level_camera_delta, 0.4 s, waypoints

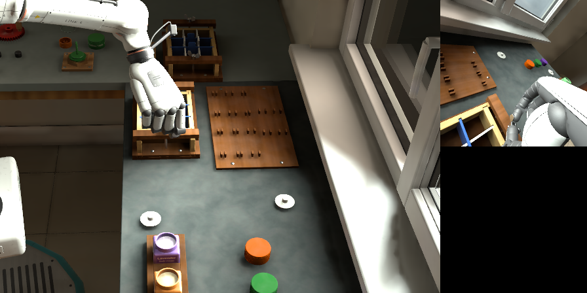R -80 1065 1282, -2 100 3, 58 4 -81, 2, tips 25 49 154, 26 80 156, 9 64 89, -15 60 80, -31 60 72. Base. Camera 1131, 4 65 76, 100 -5 0

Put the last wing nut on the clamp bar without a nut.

R500504500500500500499t501503499i501495498m500499500r500501499l501500500 B500500500
